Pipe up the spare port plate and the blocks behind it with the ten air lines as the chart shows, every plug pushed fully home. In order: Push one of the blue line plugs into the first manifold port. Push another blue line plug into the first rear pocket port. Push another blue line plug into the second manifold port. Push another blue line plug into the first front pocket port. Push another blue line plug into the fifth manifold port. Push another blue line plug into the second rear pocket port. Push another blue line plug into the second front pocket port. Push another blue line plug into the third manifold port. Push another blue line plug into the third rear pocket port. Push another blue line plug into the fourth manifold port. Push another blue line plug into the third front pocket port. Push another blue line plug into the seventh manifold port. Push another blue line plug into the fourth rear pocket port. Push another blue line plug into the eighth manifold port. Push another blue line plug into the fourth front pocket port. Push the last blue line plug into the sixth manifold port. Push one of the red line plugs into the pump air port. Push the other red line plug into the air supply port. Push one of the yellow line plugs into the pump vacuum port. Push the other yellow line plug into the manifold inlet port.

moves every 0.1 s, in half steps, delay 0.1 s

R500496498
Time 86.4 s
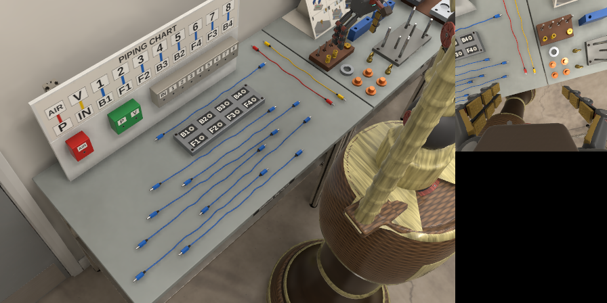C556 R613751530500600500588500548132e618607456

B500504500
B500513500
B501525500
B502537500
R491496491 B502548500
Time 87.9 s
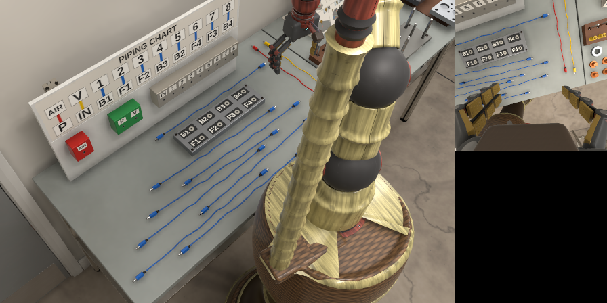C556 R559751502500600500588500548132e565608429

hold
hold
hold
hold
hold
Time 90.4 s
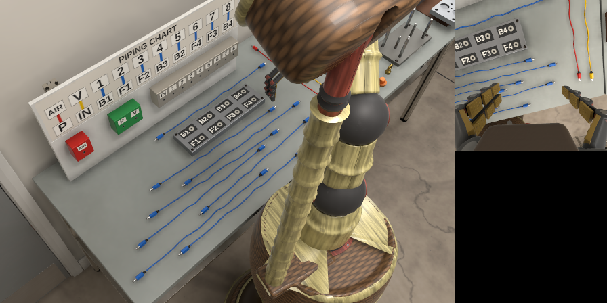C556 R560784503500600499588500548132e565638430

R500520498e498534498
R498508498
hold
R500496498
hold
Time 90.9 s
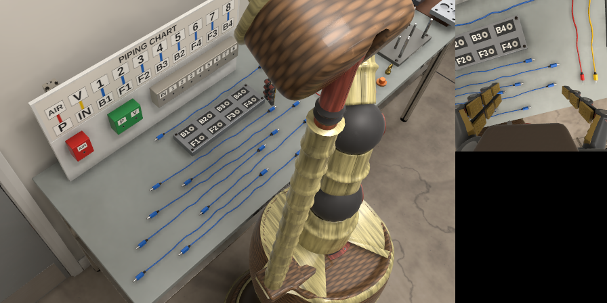C556 R559788503500600500588500548132e565644429

hold
R487498493502492500460
R471498488502484500460
R446498479504470500460
R420500473508456501500
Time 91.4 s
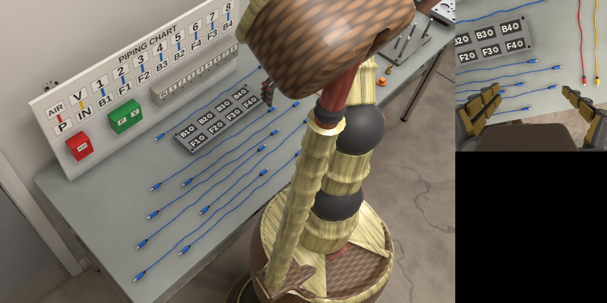C556 R556788502500600500583500555132e564644428

R398500467510444501500
R387500462510436501460
R383500460510432501460
R383502460510432501460
R383500462510432501460
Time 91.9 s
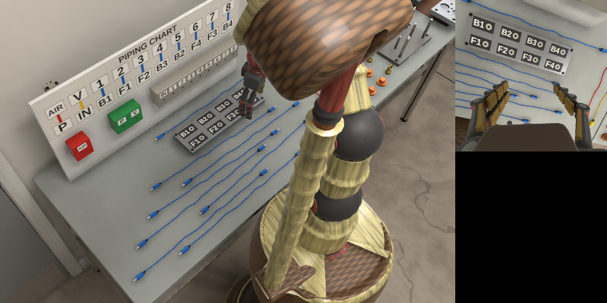C556 R527789493499600509541492591098e554642421

R383500462510432503460
R383500462510432503460
R383500462512432501460
R383500462512432501460
R385502462512432501466
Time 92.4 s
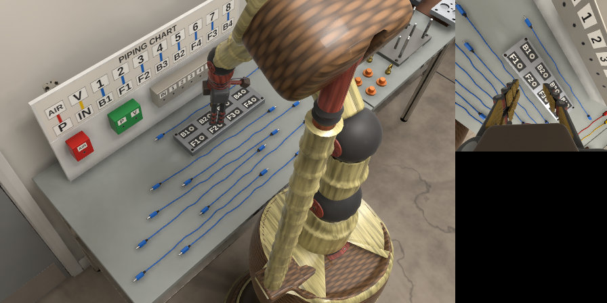C556 R492790483491598517474481595047e540643415

R389506465510438501500
R392510471510444503500
R404522478508458503500
R417532487506472502500
R428544496502484502500
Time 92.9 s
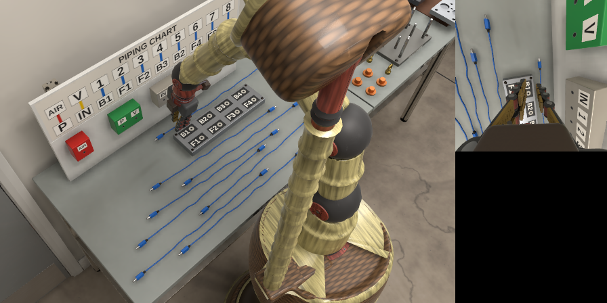C556 R467794477484597519438475574023e529647415

R436550503
R445548505
R453540504
R470528503
R482516500
